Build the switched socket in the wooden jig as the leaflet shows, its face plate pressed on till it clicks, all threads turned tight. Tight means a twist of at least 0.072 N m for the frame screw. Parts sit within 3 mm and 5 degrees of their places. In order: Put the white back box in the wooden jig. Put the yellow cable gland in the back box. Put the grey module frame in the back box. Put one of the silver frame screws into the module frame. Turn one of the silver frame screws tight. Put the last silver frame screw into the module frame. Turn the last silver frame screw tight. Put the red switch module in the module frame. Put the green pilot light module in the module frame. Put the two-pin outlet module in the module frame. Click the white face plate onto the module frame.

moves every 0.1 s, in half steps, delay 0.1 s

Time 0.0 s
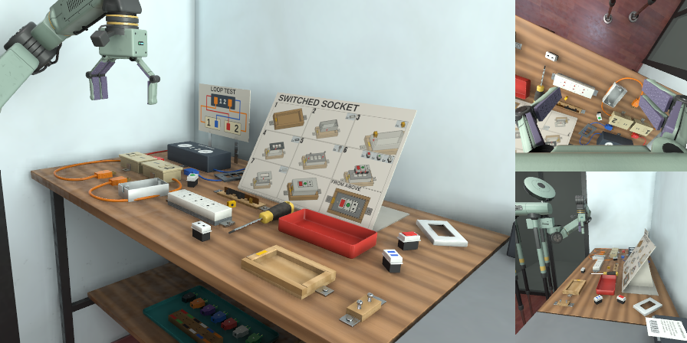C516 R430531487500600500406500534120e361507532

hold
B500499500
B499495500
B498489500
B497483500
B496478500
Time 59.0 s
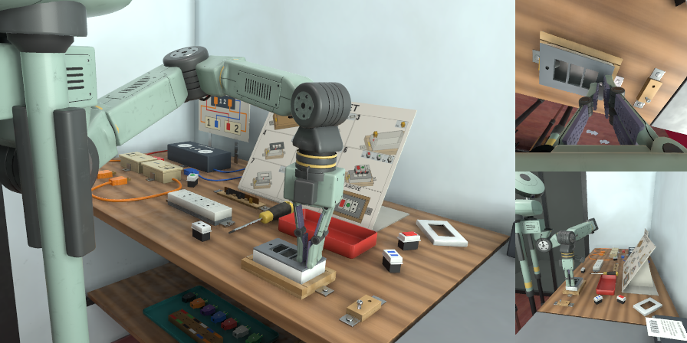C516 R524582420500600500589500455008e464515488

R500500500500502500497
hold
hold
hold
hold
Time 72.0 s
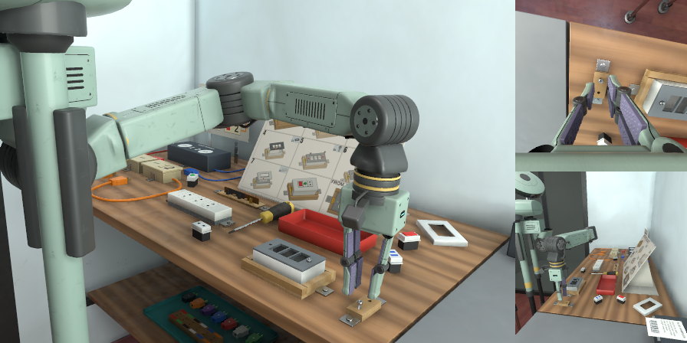C516 R543585401500600501418500557022e488526472

R500516500
hold
hold
R500500500500500500485
hold
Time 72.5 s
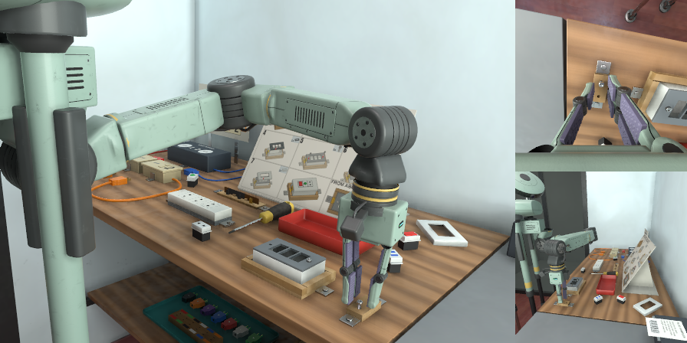C516 R543587401500600501418500557022e488527473

hold
hold
hold
hold
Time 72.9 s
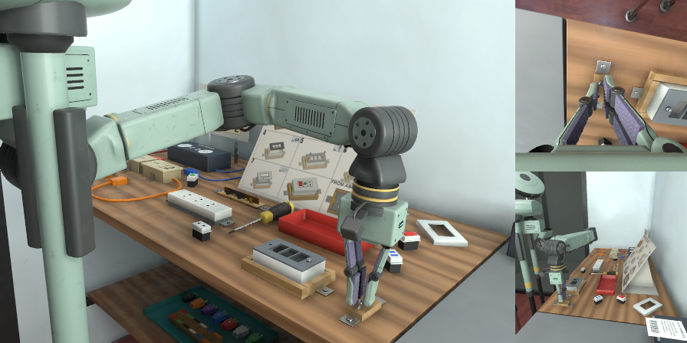C516 R543588401500600501418500557008e488527473

R500500500500500500497
hold
hold
hold
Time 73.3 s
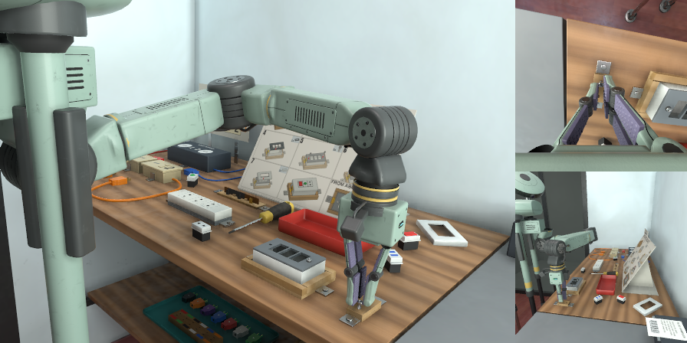C516 R543588401500600501418500557008e488527473

hold
hold
R498470501500492500500
R495442505500480500500
R481430518500454500500
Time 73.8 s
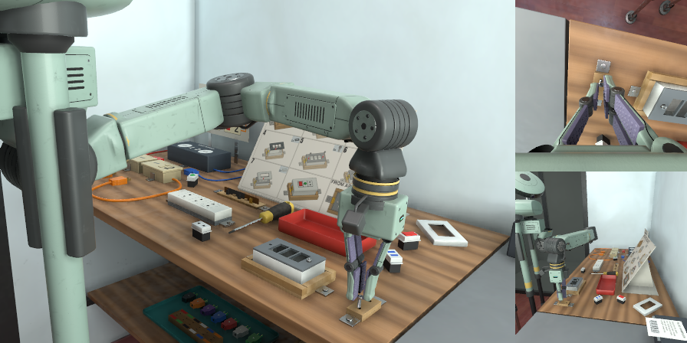C516 R543583401500600501416500554008e488526473

R467432533500428500500
R455450549500414500500
R448472554500412500500e436470543
R446486555500408502500e441500550
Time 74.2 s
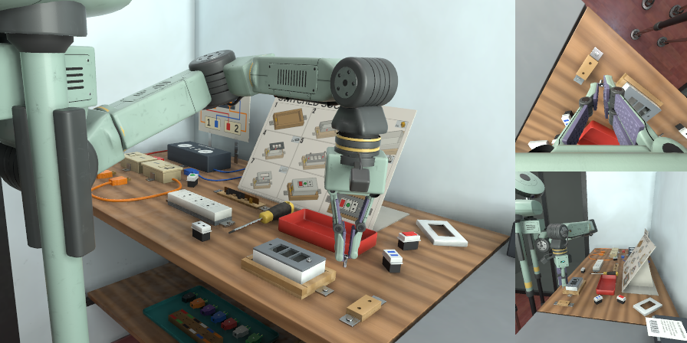C516 R535571409501600501400501504008e479516477

R446496555500410502500e442504546
R448500555500410502500
R446500555500410500500e429494539
R443500556500410502500e429508541
